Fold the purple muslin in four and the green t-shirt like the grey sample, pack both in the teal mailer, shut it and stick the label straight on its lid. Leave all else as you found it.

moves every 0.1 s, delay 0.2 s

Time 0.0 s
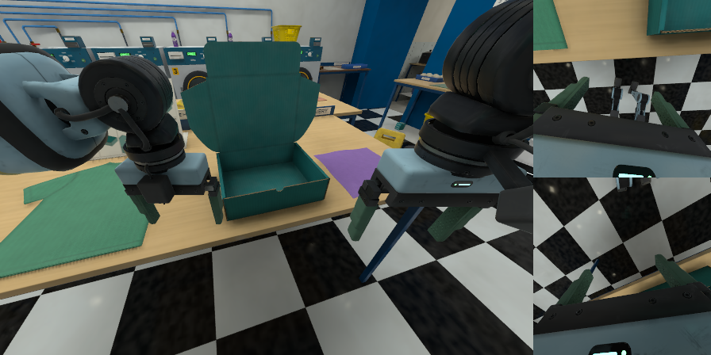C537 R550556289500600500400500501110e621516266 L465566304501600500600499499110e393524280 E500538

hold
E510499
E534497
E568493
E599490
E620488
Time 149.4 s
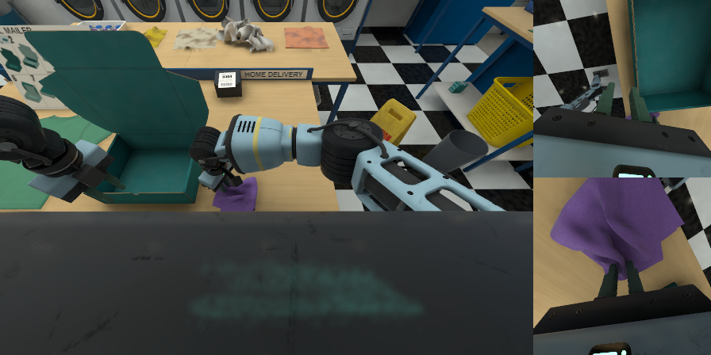C559 R469638321500600500453500412017e540565302 L410600298500600500538500593027e356538243 E500560

hold
R500500500500500500497
R500500500500500500497
hold
hold
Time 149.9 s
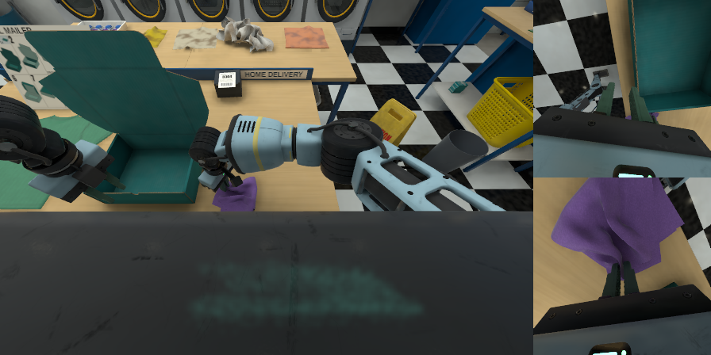C559 R469638321500600500453500412008e540565302 L410600298500600500538500593027e356538243 E500560

R500500500500500500495
hold
hold
hold
hold
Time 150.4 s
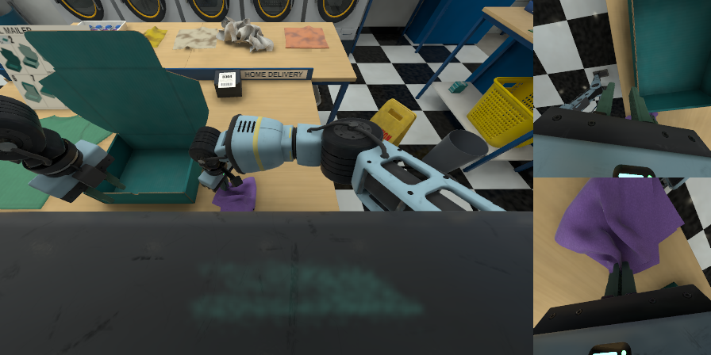C559 R469638321500600500453500412002e540565302 L410600298500600500538500593027e356538243 E500560

hold
R501496502500502500500
R503492504500505500500
R505488506500508500500
R507486507500510500500
R507484508500511500500
R507485507500510500500
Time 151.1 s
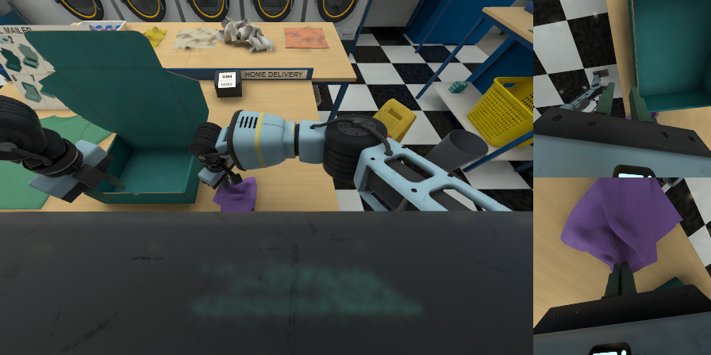C559 R470634323500600500445500416002e543563303 L410600298500600500538500593027e356538243 E500560

R506488506500508500500
R504491505500506500500
hold
R500498501500501500500
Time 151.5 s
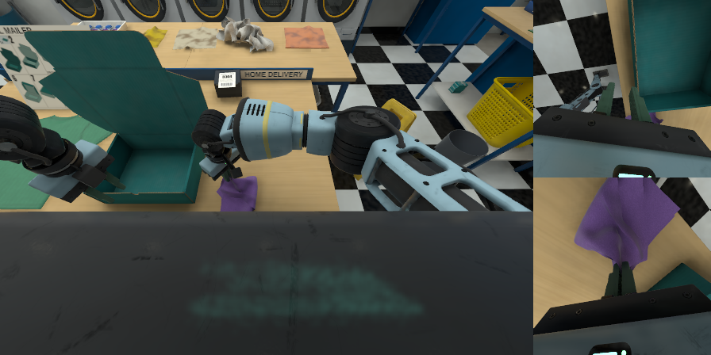C559 R473629325500600500435500424002e545561305 L410600298500600500538500593027e356538243 E500560

R500500500
hold
R501500500500501500500
R502496501500503500500
R503491502500505500500
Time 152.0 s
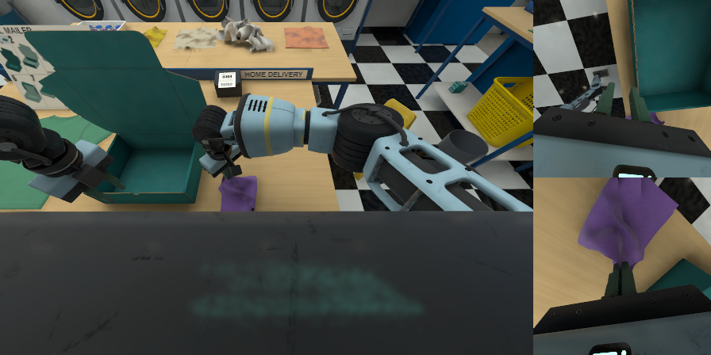C559 R473627326500600500433500426002e546560305 L410600298500600500538500593027e356538243 E500560

R504489502500506500500
R505489502500506500500
R505488502500506500500
R505488503500506500500
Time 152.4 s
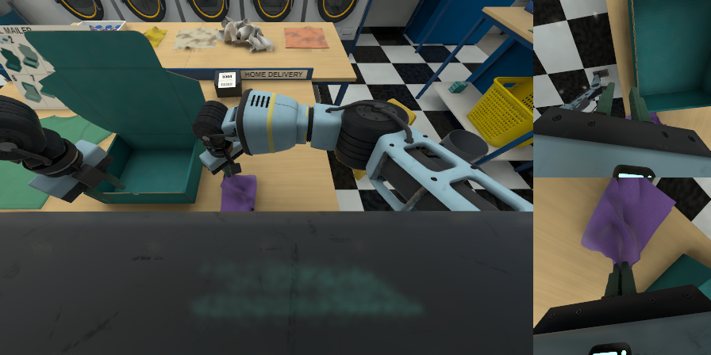C559 R474624326500600500429500430002e547558306 L410600298500600500538500593027e356538243 E500560

R506488503499507500500
R507488503499508500500
R508487504500509500500
R509486504500510500500
